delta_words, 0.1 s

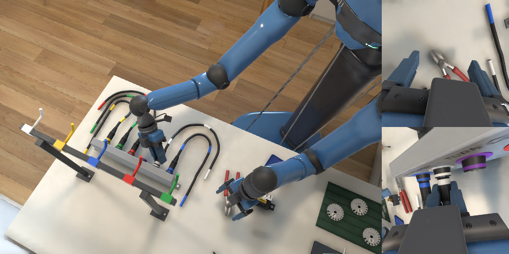R -128 1035 314, 26 72 -64, -74 58 35, 21. L 120 1015 146, -37 91 -17, -49 -4 87, 94. Camera 1890, -1 92 40, 100 1 0

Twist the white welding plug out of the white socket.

R right 0 tipaway 5 tipleft 11 close 21 L right 0
